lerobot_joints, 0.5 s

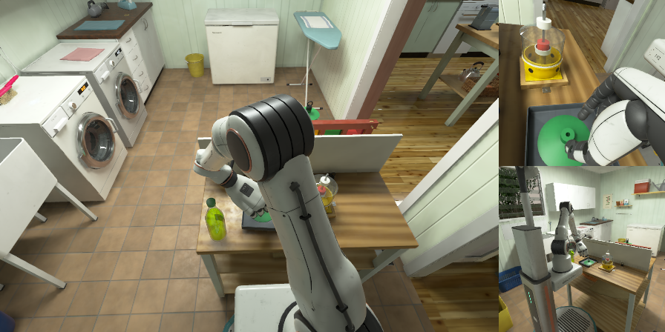R joints -31 34 109 -54 84 159, 499 91 81, 26 -20 -94, -60 -80 0, 24, tips 22 35 177, 21 99 179, 9 62 105, -14 57 94, -31 55 84. Torso joints 526. Base. Camera 21 155 827, 67 -3 -74, -4 -100 0
{"j1.pos": -30.9, "j2.pos": 33.7, "j3.pos": 109.3, "j4.pos": -54.2, "j5.pos": 84.2, "j6.pos": 159.0, "grip.pos": 18, "thumb_x.pos": 21.7, "thumb_y.pos": 34.9, "thumb_z.pos": 177.1, "index_x.pos": 21.3, "index_y.pos": 98.6, "index_z.pos": 178.5, "middle_x.pos": 8.7, "middle_y.pos": 61.7, "middle_z.pos": 105.1, "ring_x.pos": -14.2, "ring_y.pos": 57.2, "ring_z.pos": 93.6, "little_x.pos": -30.6, "little_y.pos": 55.5, "little_z.pos": 84.3, "t1.pos": 526.4, "forward.pos": 0.0, "left.pos": 0.0, "turn_left.pos": 0.0}

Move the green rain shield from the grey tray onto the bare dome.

{"j1.pos": -30.4, "j2.pos": 34.8, "j3.pos": 109.2, "j4.pos": -53.8, "j5.pos": 82.6, "j6.pos": 159.6, "grip.pos": 17, "thumb_x.pos": 21.6, "thumb_y.pos": 35.0, "thumb_z.pos": 177.1, "index_x.pos": 20.9, "index_y.pos": 97.8, "index_z.pos": 178.4, "middle_x.pos": 8.7, "middle_y.pos": 61.7, "middle_z.pos": 105.9, "ring_x.pos": -14.2, "ring_y.pos": 57.1, "ring_z.pos": 93.6, "little_x.pos": -30.4, "little_y.pos": 56.2, "little_z.pos": 83.7, "t1.pos": 526.3, "forward.pos": 0.0, "left.pos": 0.0, "turn_left.pos": 0.0}
